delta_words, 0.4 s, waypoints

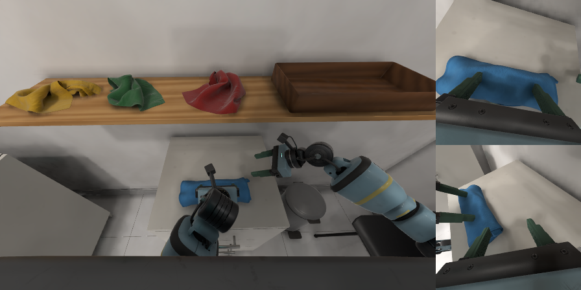R 151 481 319, -74 63 23, 30 1 95, 77. L -3 506 237, -2 78 62, 100 0 3, 107. Base. Head 0 49. Camera 1323, 0 75 66, 100 0 0

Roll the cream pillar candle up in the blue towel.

R left 1 down 1 away 1 L down 2 away 12 tipaway 0 B500500500 E500499
